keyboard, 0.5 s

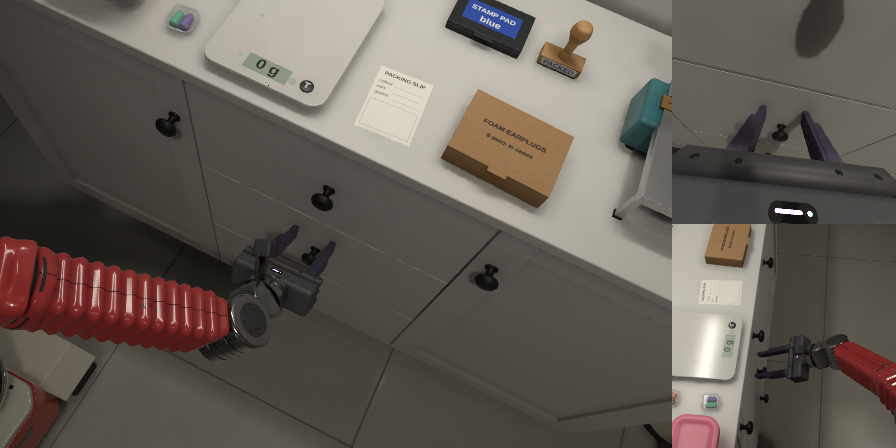R 59 878 366, 40 58 71, 90 -10 -43, 60. Camera 1367, 11 90 41, 99 -12 0

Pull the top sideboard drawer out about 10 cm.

> a19 r78 s45 i1
